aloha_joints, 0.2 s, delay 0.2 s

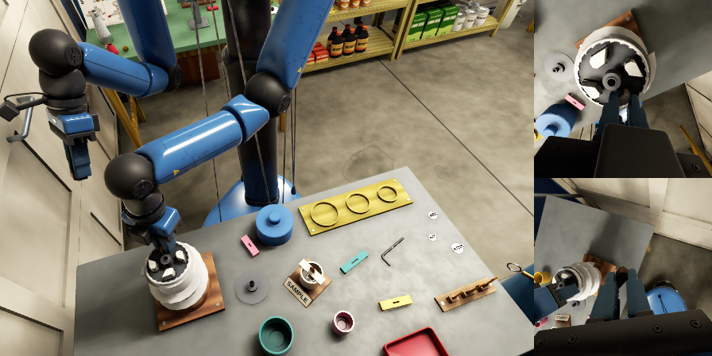R joints 14 -7 144 0 -111 -155, 403 -298 1134, 42 -10 -90, -60 -78 -19, 15. L joints -40 30 72 0 -99 24, 500 -133 1007, 5 -3 -100, -27 -96 2, 15. Torso joints 831. Base. Camera 779 125 1620, -60 -6 -80, -6 100 -3
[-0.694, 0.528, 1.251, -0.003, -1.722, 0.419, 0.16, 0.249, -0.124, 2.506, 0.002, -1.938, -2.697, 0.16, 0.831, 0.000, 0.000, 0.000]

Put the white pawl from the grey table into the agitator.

[-0.689, 0.575, 1.170, 0.005, -1.740, 0.416, 0.00, 0.249, -0.123, 2.505, 0.002, -1.939, -2.697, 0.10, 0.831, 0.000, 0.000, 0.000]
